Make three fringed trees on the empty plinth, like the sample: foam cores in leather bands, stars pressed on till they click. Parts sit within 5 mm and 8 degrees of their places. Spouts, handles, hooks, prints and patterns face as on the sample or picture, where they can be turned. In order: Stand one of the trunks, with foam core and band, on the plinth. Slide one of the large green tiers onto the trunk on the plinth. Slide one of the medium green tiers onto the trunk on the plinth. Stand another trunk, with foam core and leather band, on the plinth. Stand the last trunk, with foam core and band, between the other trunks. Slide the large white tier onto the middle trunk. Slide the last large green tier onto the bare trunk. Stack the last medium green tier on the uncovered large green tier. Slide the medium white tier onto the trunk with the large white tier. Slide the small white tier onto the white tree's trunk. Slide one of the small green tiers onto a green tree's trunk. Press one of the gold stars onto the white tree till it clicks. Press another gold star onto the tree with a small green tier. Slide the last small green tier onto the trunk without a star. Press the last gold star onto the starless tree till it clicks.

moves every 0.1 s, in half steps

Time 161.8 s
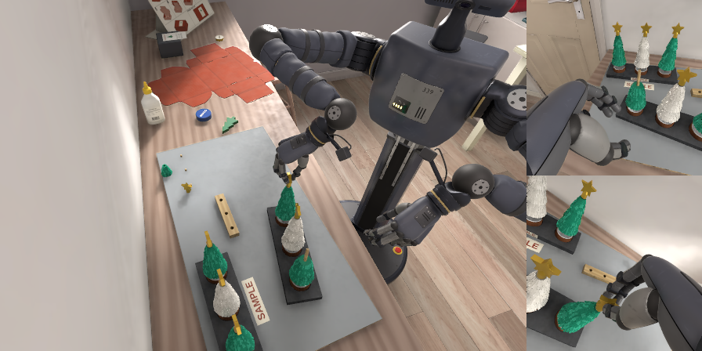C549 R519662387497600502401497485003t515535624i523553626m505553626r490543556l478542551e503604458 L569662348456585531561503579043t515482624i524425625m506424625r491460566l478461559e682640332

hold
hold
R500508500
R500516500
R500520500
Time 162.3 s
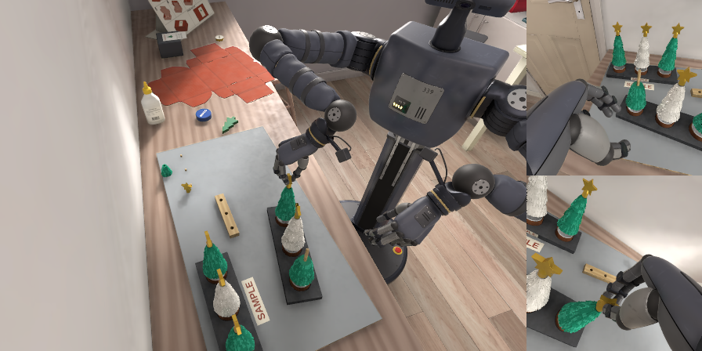C549 R519663387497600502401497485003t515535624i523553626m505553626r490543556l478542551e503605458 L569662348456585531561503579043t515482624i524425625m506424625r491460566l478461559e682640332

R500524500
hold
R499522502
hold
R499520502
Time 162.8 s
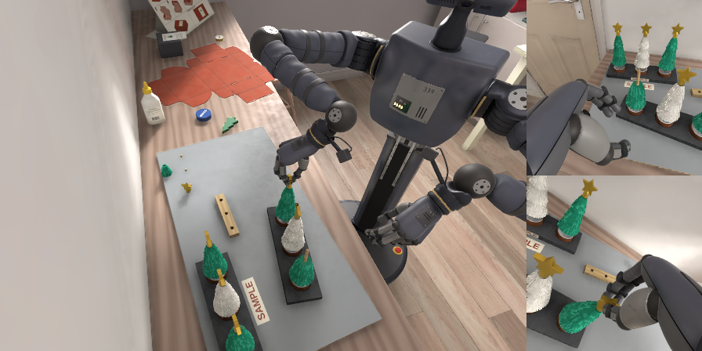C549 R519663387496600501401496485002t515535624i523553626m505553625r490543556l478542551e503605458 L569662348456585531561503579043t515482624i524425625m506424625r491460566l478461559e682640332

R499504502
R499490502e502486504
R497490500
R500492500
hold
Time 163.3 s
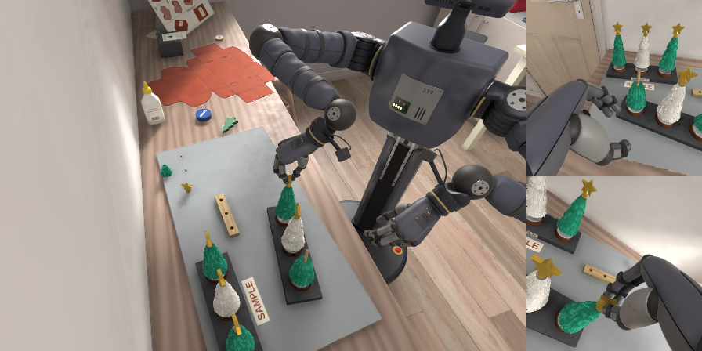C549 R519662387497600502401497485003t515535624i523553626m505553626r490543556l478542551e503603458 L569662348457585531561503579043t515482624i524425625m506424625r491460566l478461559e682641332

hold
hold
hold
R498504499499498502500t502514495i499493497m500493496
R500508500499496502500t500505499i500498499m500498499
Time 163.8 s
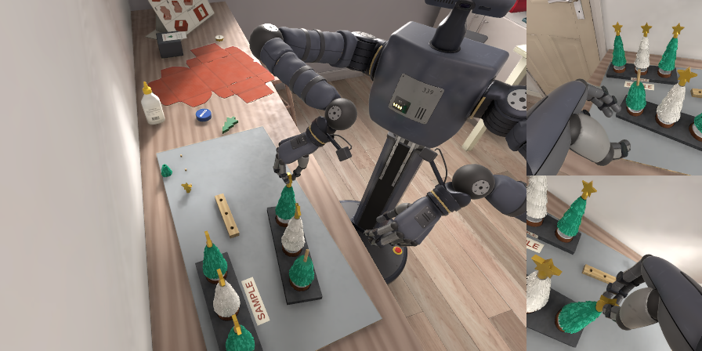C549 R519662387496600501401497484003t515535624i524553626m505553626r490543556l478542551e503603458 L569662348456585531561503579043t515482624i524425625m506424625r491460566l478461559e682640332

R502504501t500499500i500501500m500501500
R502496501t500498500i500502500m500502500
R499474502t500497500i500503500m500503500
R490458505499500502500t500496500i500504500m500504500
R461466524493506502500t500489500i499513500m500513500r500498504l500500503
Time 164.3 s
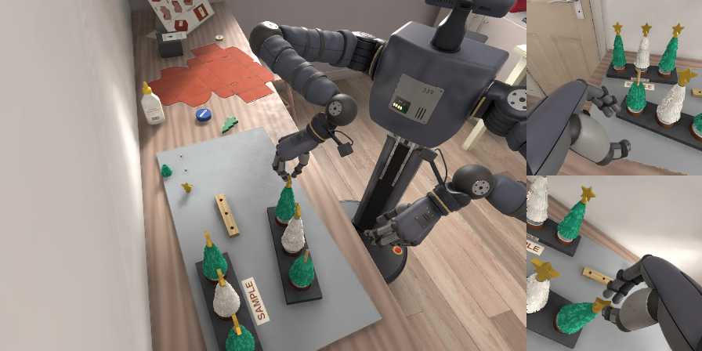C549 R518658387496600501402496483010t515532625i524557626m505557626r490543556l478542551e503602460 L569662348456585531561503579043t515482624i524425625m506424625r491460566l478461559e682640332

R430490545486512501500t500483500i499518500m500520500l500499503
R411518558484514500500t500483500i500520500m501521500r500498507l501498506e473522593
R407536560484514500500t500490500i500514500r500500504l500499503e476530598
R409544557483514501500r500500503l500500503e483536593
R412546553483514501500r500500502l500500502e490536592
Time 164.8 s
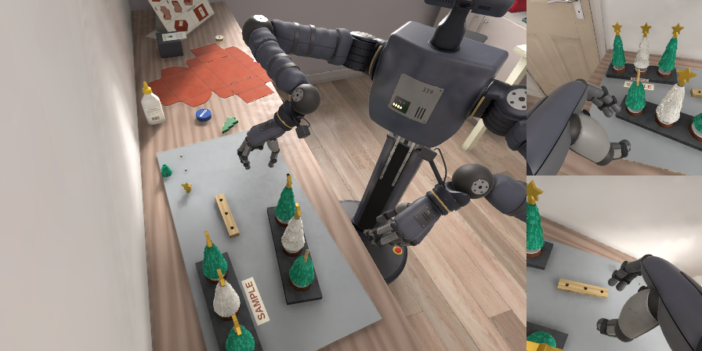C549 R496662401494599488400494496052t515513625i523579626m506580626r490541562l478540557e497608483 L569662348457585531561503579043t515482624i524425625m506424625r491460566l478461559e682640332

R412544553483514501500r500500502
R411544555485514503500r500500502
R409546557485514503500r500500502l500500501
R409546557483514501500
R412544556483514501500r500499501e513522564
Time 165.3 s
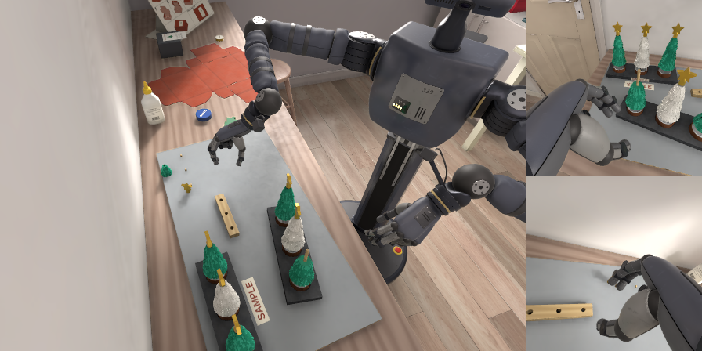C549 R472675415491596474401493510052t515513625i523580626m506581626r490541565l478540559e498618505 L569662348456585531561503579043t515482624i524425625m506424625r491460566l478461559e682640332

R413544555483514501500l501499501
R412544553483514501500
R411546555484514500500
R409546557485514503500
R412546556485514503500
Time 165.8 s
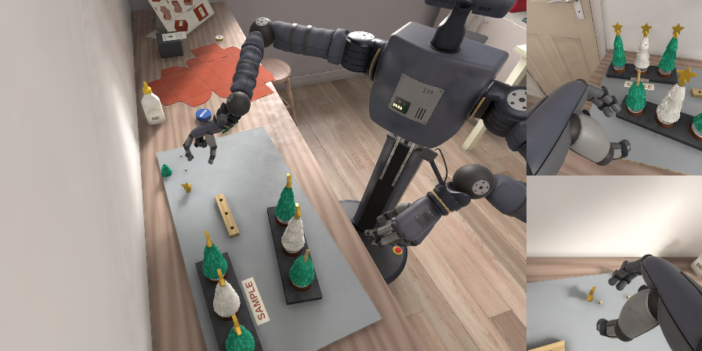C549 R448687429486591461403495523052t515513625i523580626m506581626r490540566l479539560e501624517 L569662348456585531561503579043t515482624i524425625m506424625r491460566l478461559e682641332

R413544555483514501500e504510511
R412544553483514501500
R412544553483514501500
R415544553485514503500
R425536544487512502500
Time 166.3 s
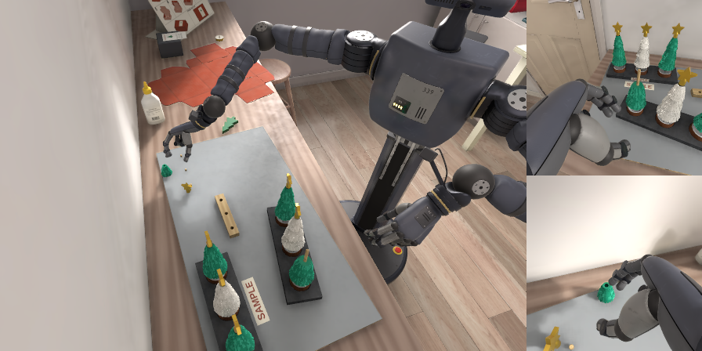C549 R424699443480584450406499535052t515513625i523580626m506581626r490540566l479539560e502627518 L569662348456585531561503579043t515482624i524425625m506424625r491460566l478461559e682640332

R443528533489510501500
R469516518
hold
hold
hold
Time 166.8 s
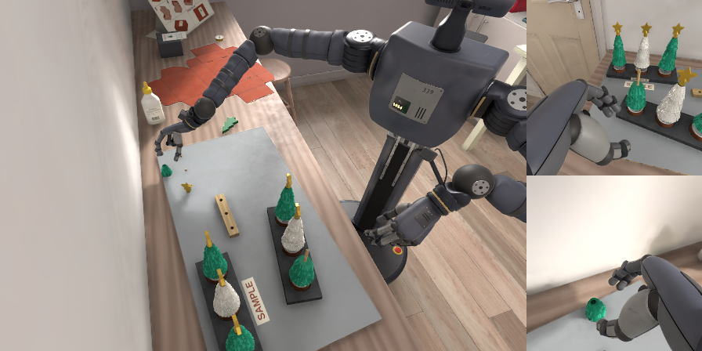C549 R416702448478582447408500539052t515513625i523580626m506581626r490540566l479539560e501630516 L569662348456585531561503579043t515482624i524425625m506424625r491460566l478461559e682640332

R493518484t500504500i500496500m500495500
R488536468t500505500i500495500m500494500e485512453
R487542465t500505500i500495500
R489536472t500505500i500494500m500494500
R495528485t500505500i500494500m500494500
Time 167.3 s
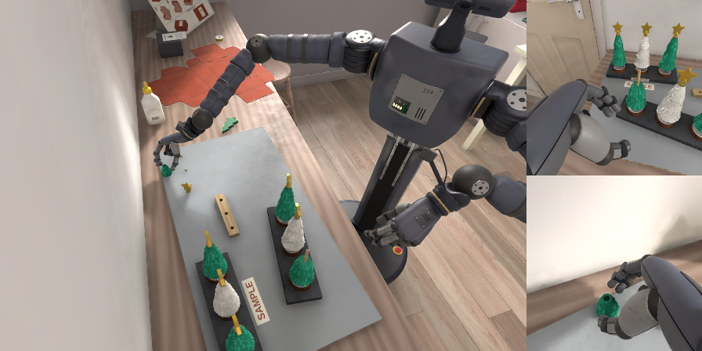C549 R414710442478582447408500539041t515518625i523574626m506574626r490540566l479539560e498633506 L569662348456585531561503579043t515482624i524425625m506424625r491460566l478461559e682641332

R498514493t500505500i500494500m500494500
R500506500t500506499i500494499m500494499
Rt500506499i500494499m500494499
Rt500506500i500494500m500494500
Rt500499500m500499500
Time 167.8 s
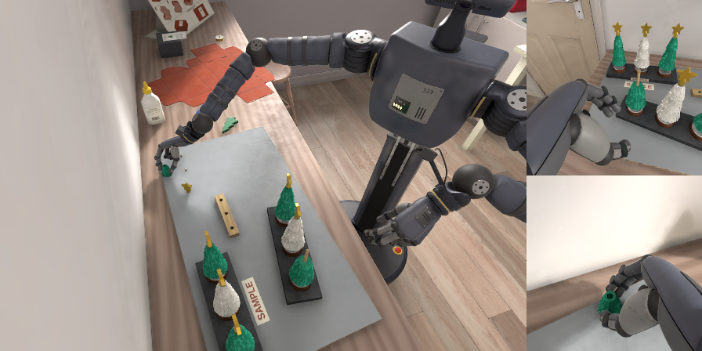C549 R413713441478582447408500539026t515525625i523565625m506566626r490540566l479539560e498634504 L569662348456585531561503579043t515482624i524425625m506424625r491460566l478461559e682640332

Ri500496501m500501500
Ri500494500m500501499
R500500500i500493500
Rt500505499i500499499m500498499r500500499l500500499
R501496498
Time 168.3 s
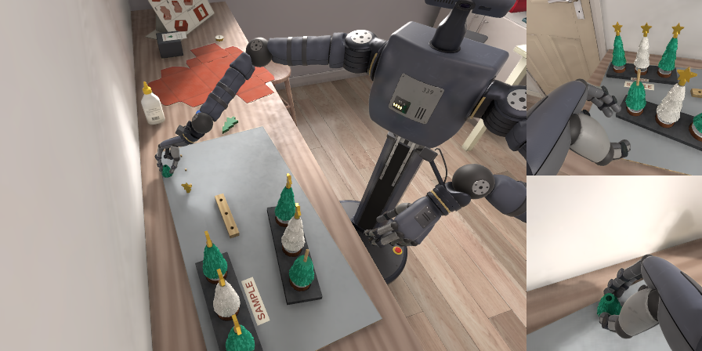C549 R413712441478582447408500539026t515522625i524560626m506567625r490540566l479539560e498634505 L569662348456585531561503579043t515482624i524425625m506424625r491460566l478461559e682640332

R505476494500498500500m500498500r500501498l500501498
R513452488500492500500t501504500
R534440466500482500500t501503500i500498499
R553442448500472500500
R562448434500466500500e501474514
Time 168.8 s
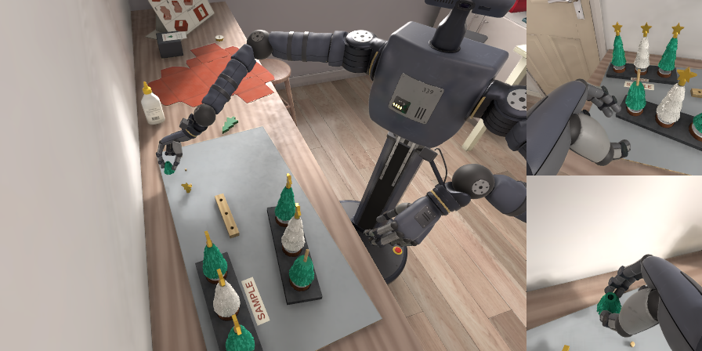C549 R420701434484582445404500528024t515525625i524562625m506565625r490541564l479540558e499629510 L569662348456585531561503579043t515482624i524425625m506424625r491460566l478461559e682640332

R566454430500464500500e501472508
R566458430500464500500
R567460431498464499500
R568460430498464499500
R570462428500464500500
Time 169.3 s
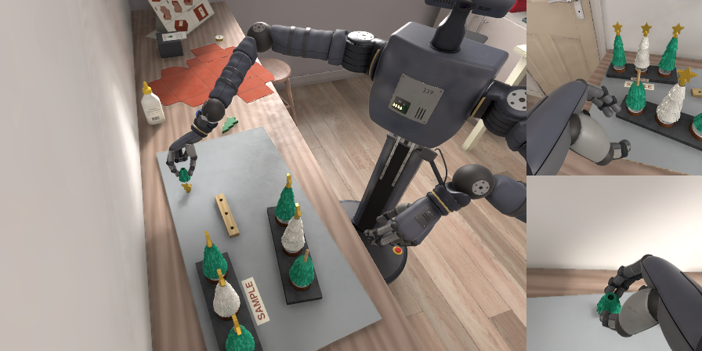C549 R439690415503582443400500495024t515525625i524562625m506565625r490541564l479540558e499624511 L569662348456585531561503579043t515482624i524425625m506424625r491460566l478461559e682641332

R570468425500462500500e494478476 Le500498500
R570470425500462500500e492478469
R570472425500464500500e493478468
R572474425498464499500e493478459
R571476424498464499500e492484454
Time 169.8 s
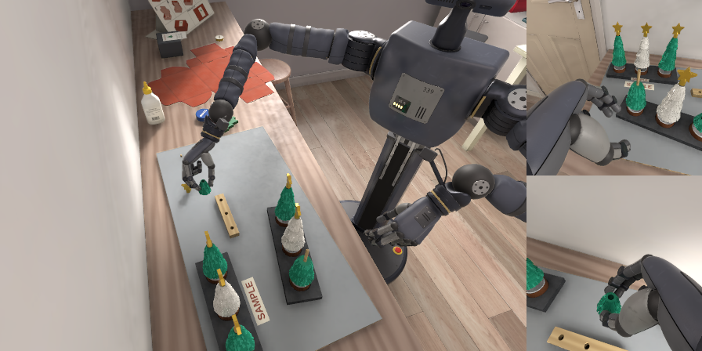C549 R458682395522582447407500462024t515525625i524562625m506565625r490541564l479540558e497618502 L569662348456585531561503579043t515482624i524425625m506424625r491460566l478461559e682640332

R571476424500464500500e494488452
R571480424500464500500
R571478424500464500500
R572478425500464500500
R574476424500464500500
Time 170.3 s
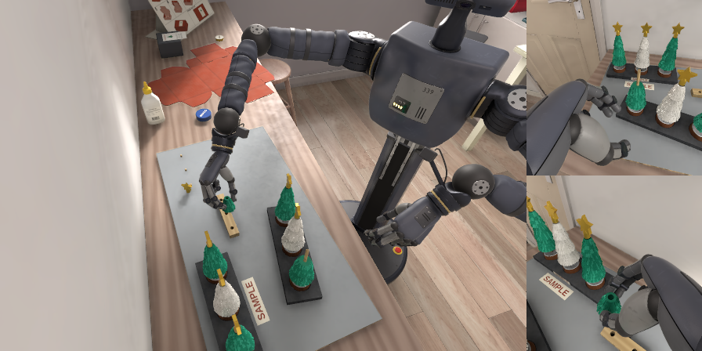C549 R478676375538582457425500434024t515525625i524562625m506565625r490541564l479540558e496617488 L569662348456585531561503579043t515482624i524425625m506424625r491460566l478461559e682640332

R572476425500464500500e502506433
R571476424500464500500
R571472424500464500500
R572472425500464500500
R572472425500466500500
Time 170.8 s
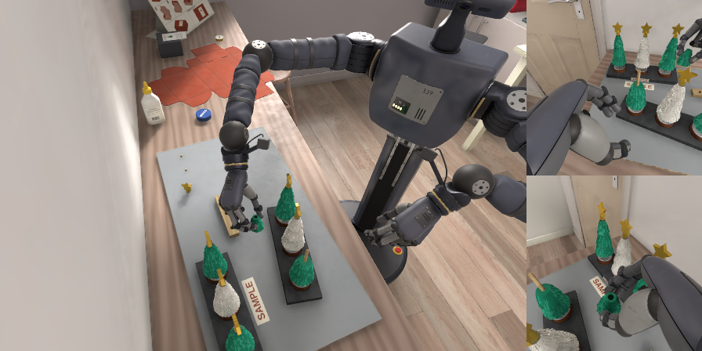C549 R500668353551582474454501411024t515525625i524562625m506565625r490541564l479540558e498622464 L569662348456585531561503579043t515482624i524425625m506424625r491460566l478461559e682641332

R571472424498466499500e526512412
R572470422498464499500e535508404
R570470425499466502500e544502400
R562474437499470502500
R546478453500478500500
